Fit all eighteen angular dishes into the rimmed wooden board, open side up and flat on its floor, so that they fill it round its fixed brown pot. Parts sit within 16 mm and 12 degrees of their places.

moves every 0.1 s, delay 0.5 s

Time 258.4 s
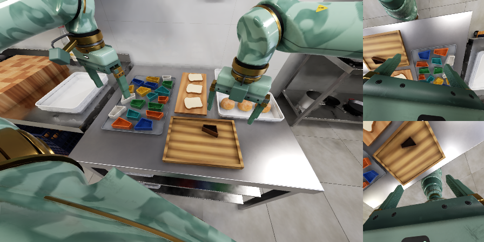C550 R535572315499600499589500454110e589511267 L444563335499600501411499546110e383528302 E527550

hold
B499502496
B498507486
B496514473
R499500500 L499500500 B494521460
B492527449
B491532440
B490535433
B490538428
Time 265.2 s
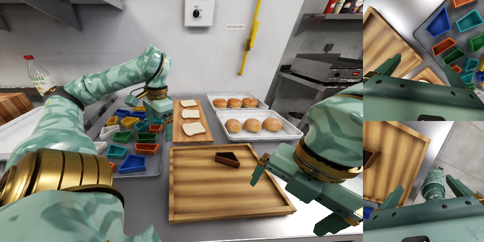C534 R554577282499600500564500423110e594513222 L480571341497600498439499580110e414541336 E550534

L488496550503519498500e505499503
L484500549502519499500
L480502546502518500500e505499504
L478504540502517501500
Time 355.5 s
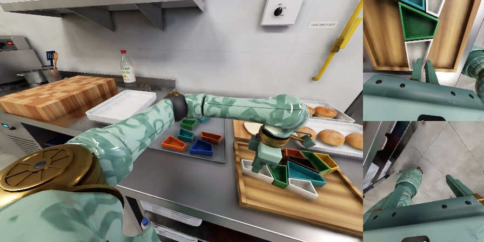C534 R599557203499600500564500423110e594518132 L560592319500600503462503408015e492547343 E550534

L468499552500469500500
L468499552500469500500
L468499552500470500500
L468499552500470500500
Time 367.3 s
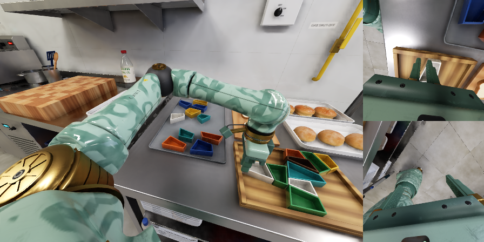C534 R599557203499600500564500423110e594519132 L546591320501600499546500589015e474531347 E550534

L444500536501542501500
L445500535501541501500
L446500535500541500500
L452500531500536500500
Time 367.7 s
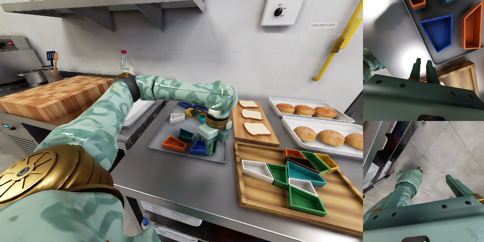C534 R599557203499600500564500423110e594519132 L522591336501600499590500544015e446538349 E550534

L462502524501528500500
L476504515501518501500
L489506507500508501500
L497505502500502500500
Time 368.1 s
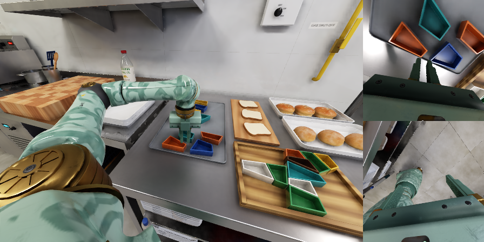C534 R599557203499600500564500423110e594519132 L498591351500600500598500482015e423543341 E550534

L499502500
hold
hold
hold
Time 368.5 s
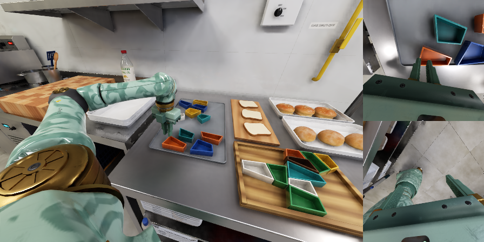C534 R599557203499600500564500423110e594519132 L483592360500600500585500448015e415543336 E550534

L500505500
L500510501500501501500
L499514501
L499517500
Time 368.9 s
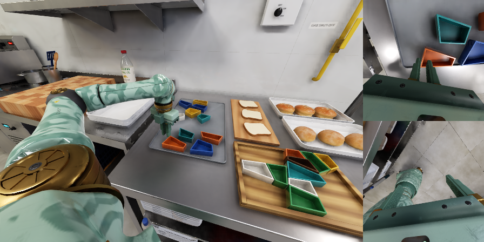C534 R599557203499600500564500423110e594518132 L483593360500600500585500447015e415543336 E550534

L499515500
L500511500
L500507499
L500504499
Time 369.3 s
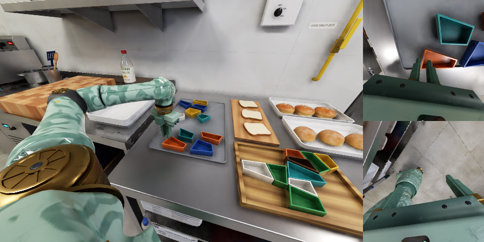C534 R599557203499600500564500423110e594518132 L483597361499600500585501447015e415544336 E550534

hold
L500500500
L500500500500500500485
hold
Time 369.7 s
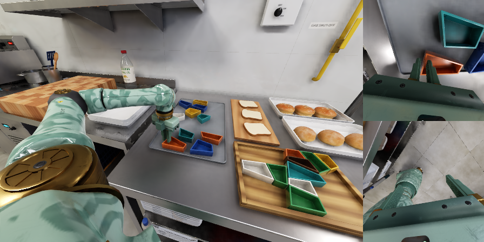C534 R599557203499600500564500423110e594518132 L483603361499600500585501447015e415544336 E550534

hold
hold
L499499500
L499495500
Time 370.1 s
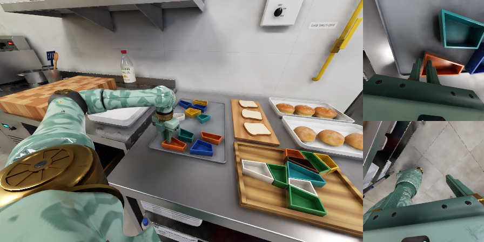C534 R599557203499600500564500423110e594518132 L483603361499600500585501447004e415544336 E550534

L500490500
L500482499
L500474499
L500471500
L500472500
L500479500
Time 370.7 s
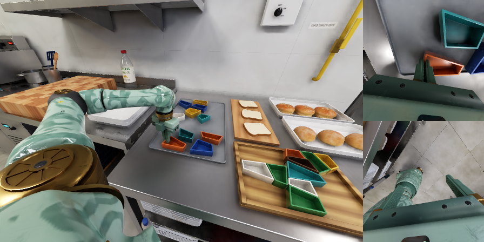C534 R599557203499600500564500423110e594518132 L483602361499600500585501447003e415544336 E550534

L500487500
L500494500
hold
hold
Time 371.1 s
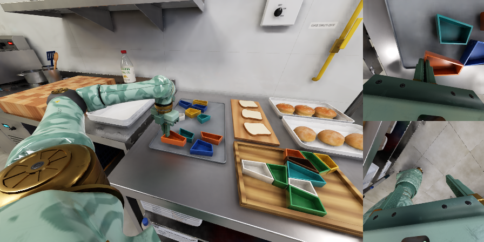C534 R599557203499600500564500423110e594518132 L483591361499600500585501447003e415543337 E550534

B500500499
B503503491
B509508476
B516514460
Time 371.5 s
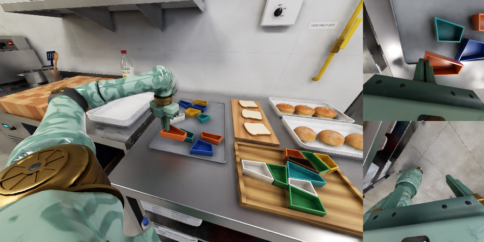C534 R599557203499600500564500423110e594518132 L483587361499600500585501447003e416543337 E550534

B521518448
B524520440
B525520436
B524520438
B522518445
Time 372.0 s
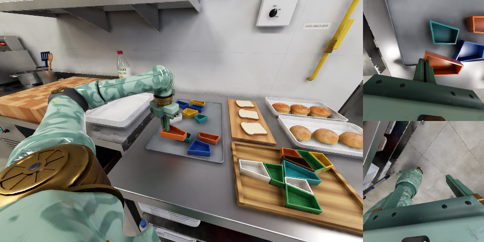C534 R599557203499600500564500423110e593519132 L483587361499600500585501447003e419543340 E550534

B517514457
B511510473
B505504489
hold
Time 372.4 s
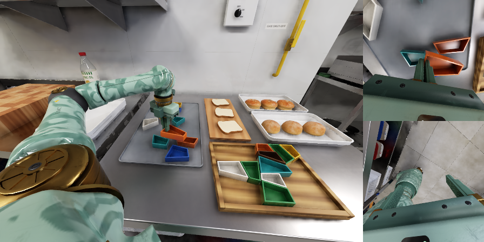C534 R599557203499600500564500423110e593519131 L483587361499600500585501447003e419543340 E550534

hold
hold
hold
hold
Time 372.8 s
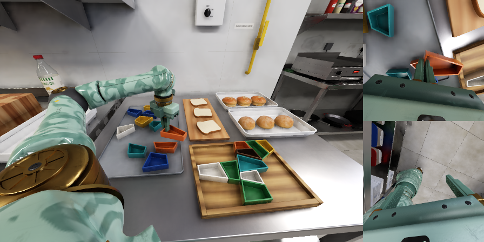C534 R599557203499600500564500423110e594518132 L483587361499600500585501447003e416543337 E550534

hold
L506499495500495500500
L514499489500488500500
L527499479500479500500
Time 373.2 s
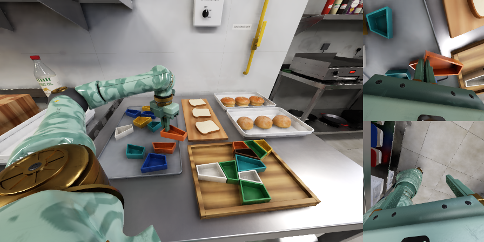C534 R599557203499600500564500423110e594519132 L483587361499600500585501447003e416543337 E550534

L539499470499470500500
L547499464499464500500
L551499461499460500500
L552499461500458500500e551492517
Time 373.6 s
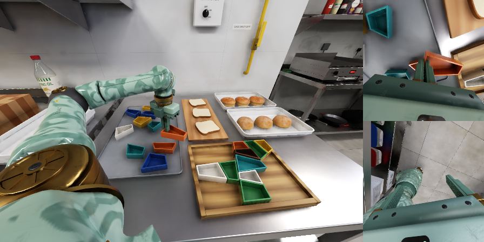C534 R599557203499600500564500423110e594518132 L485587360499600500588501452003e418543338 E550534

L552499461500458499500e556487512
L552498460500458499500
L552498460499458499500
L552499461499458499500
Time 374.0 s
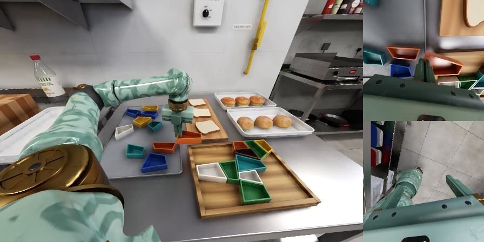C534 R599557203499600500564500423110e594518132 L502587346499600500600501497003e434542346 E550534

L553499461500458500500
L553499461500458500500
L553499461500459499500
L553498461500463499500
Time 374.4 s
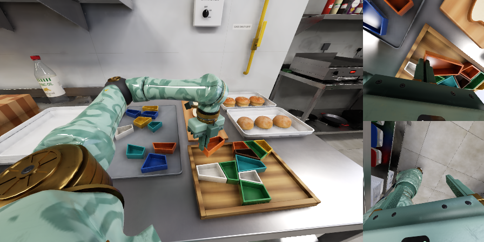C534 R599558203499600500564500423110e594519132 L526587329499600500582501557003e460536350 E550534

L551498463500468499500
L542499469500478498500
L532500477500488498500
L519501487500495499500
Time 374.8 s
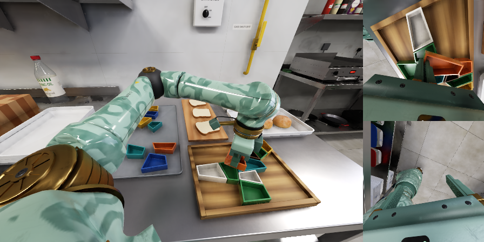C534 R599558203499600500564500423110e594518132 L548587312499600499533501594003e487528343 E550534

L508503495
hold
hold
hold
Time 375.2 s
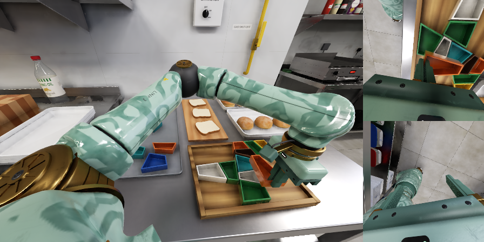C534 R599558203499600500564500423110e594519133 L568587297499600500493500600003e506524331 E550534

L500499500
hold
hold
hold
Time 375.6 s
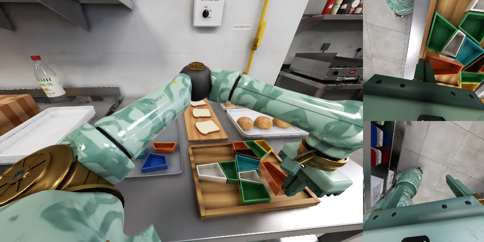C534 R599558203499600500564500423110e594519132 L572588295500600499490501600003e508525330 E550534

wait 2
L500500500501500500500
L500502500
L501504499502499500500
L501505499
L501504500502500500500
L501504500
L501505499501500500500
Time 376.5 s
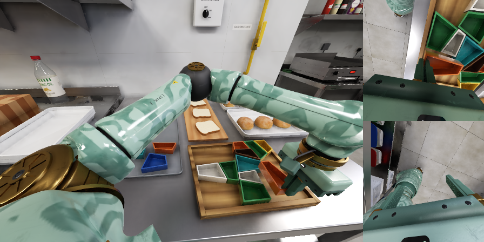C534 R599558203499600500564500423110e594519132 L572589295500600500490500600003e509525329 E550534

L500505499
L500504500501500499500
L499504500
L498504501
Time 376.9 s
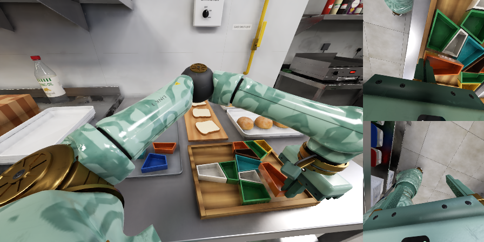C534 R599558203499600500564500423110e594519132 L573591295500600502490498599003e510526328 E550534

L498504502
L499504502
L498504501
L498504501
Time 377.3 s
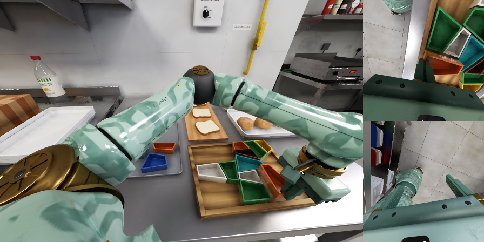C534 R599558203499600500564500423110e594519132 L573593295500600503490497599003e510527328 E550534

L499504501
L499505500
L500505499
L500504499
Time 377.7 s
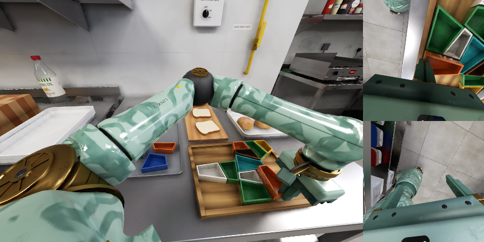C534 R599558203499600500564500423110e594519132 L573595295501600503490497599003e510528329 E550534

L499504500
L499505500
L500505500
L500503499
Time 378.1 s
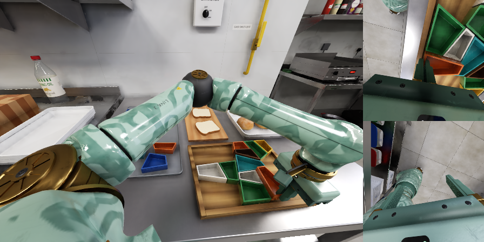C534 R599558203499600500564500423110e594519132 L572598296500600503490497599003e510530329 E550534

L499501499
hold
hold
L500499500
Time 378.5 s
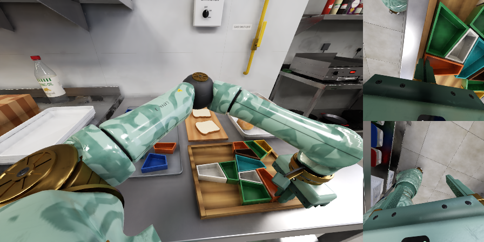C534 R599558203499600500564500423110e594519132 L572600295500600503490497599003e511531329 E550534

hold
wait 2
L499500500500500500510
L499500500500500500508
hold
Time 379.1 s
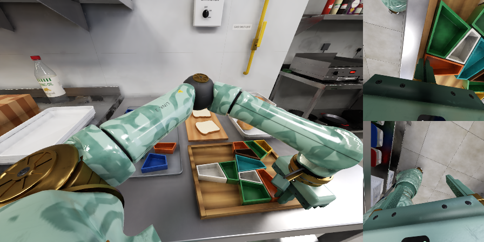C534 R599558203499600500564500423110e594519132 L572601295500600503490497599003e511532329 E550534

L500496499
L499491500
L495484504
L489477510500499500504
L478480520500498501500
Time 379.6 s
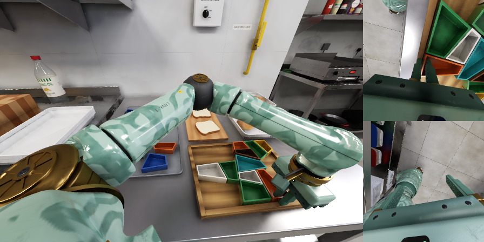C534 R599558203499600500564500423110e594519132 L572601295500600503490497599011e511532330 E550534

L466489530500498501500
L458496537500498500500
L453499541500497500500
L451500541499497501500
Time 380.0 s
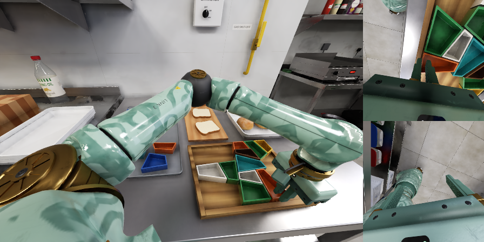C534 R599558203499600500564500423110e594519132 L570594298501600503489497599013e507527331 E550534

L450500540499497501500
L449500539500497501500
L449500538500497501500
L448500537500497501500
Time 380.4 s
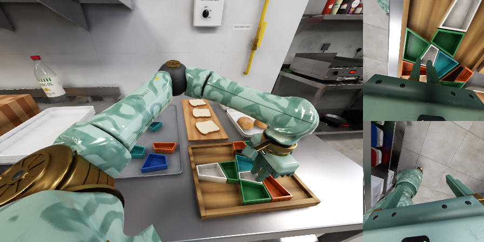C534 R599558203499600500564500423110e594519132 L553591313501600503486497599015e488526342 E550534

L448500536500497501500
L447500535500497501500
L447501534500497501500
L446501533500497501500
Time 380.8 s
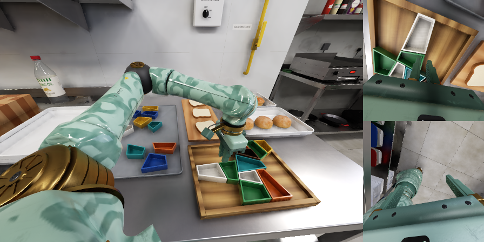C534 R599558203499600500564500423110e594519132 L532591330501600502481498598015e462529349 E550534

L445500533500497501500
L445500532500497500500
L445500531500497501500
L443500530500497501500
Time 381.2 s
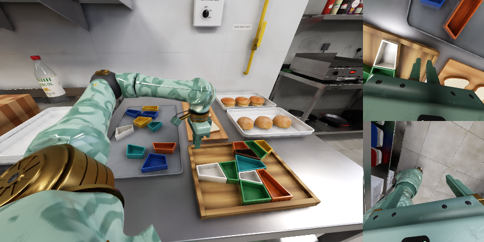C534 R599558203499600500564500423110e594519132 L509591345500600502477498597015e436535346 E550534

L443500529500497501500
L442500528500497501500e474515476
L442500527500497501500e478516478
L441501526501496501500e482515480
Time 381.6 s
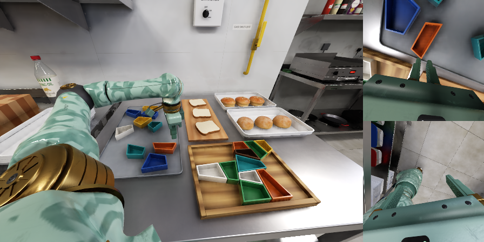C534 R599558203499600500564500423110e594519132 L485591359501600501473499596015e416543337 E550534

L440501525501496501500
L440500524500497501500
L441500523500497501500e493508490
L448501519
